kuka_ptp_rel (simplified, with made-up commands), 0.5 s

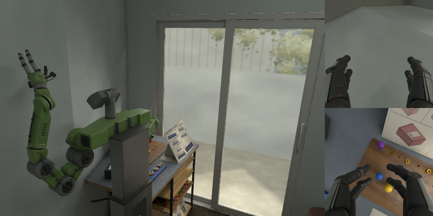R joints 77 22 66 14 77 -139 40, 283 -669 119, 33 21 -92, 54 -84 0, 36, tips 18 -26 146, 18 26 147, -18 26 147, -18 -26 146. L joints 85 47 86 63 -100 51 -135, 262 284 950, 66 -31 68, 26 -76 -60, 126, tips 18 74 147, 18 -74 147, -18 -74 147, -18 74 147. Torso joints 663. Base. Camera -952 1047 1099, 50 -82 -28, -85 -52 2

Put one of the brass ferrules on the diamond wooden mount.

R: GRIP(126.1)
R: SET_thumb({thumb_x 0.0, thumb_y -47.6, thumb_z 1.1})
R: SET_index({index_x 0.0, index_y 47.7, index_z 0.3})
R: SET_middle({middle_x 0.0, middle_y 48.0, middle_z 0.3})
R: SET_ring({ring_x 0.0, ring_y -47.7, ring_z 0.4})
